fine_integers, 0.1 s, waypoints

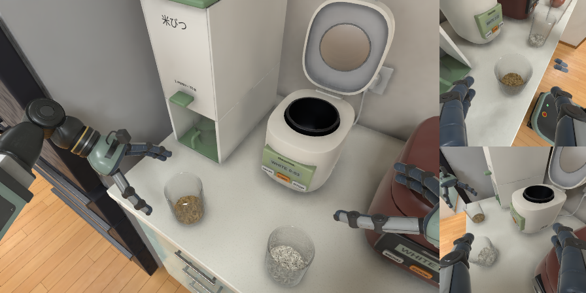R 671 -202 236, 29 80 -52, 93 -36 -3, 126, tips 0 -75 146, 12 74 147, -12 74 147. L 525 192 135, 35 -62 -71, -87 -49 0, 126, tips 0 73 146, 12 -72 147, -12 -72 147. Camera 338 -159 637, 51 43 -74, 59 -80 -6
67068,-20157,23624,-19306,-13036,-10581,12610,0,-7487,14559,1152,7360,14675,-1152,7361,14675,52527,19202,13508,22349,-13115,9273,12610,0,7348,14571,1152,-7198,14686,-1151,-7198,14686

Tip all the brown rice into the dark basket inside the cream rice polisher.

67060,-20155,23594,-19309,-13032,-10579,12610,0,-7487,14560,1151,7360,14675,-1151,7360,14675,53257,17972,11735,22398,-13137,9244,10708,0,6315,14544,1152,-6098,14686,-1152,-6098,14686
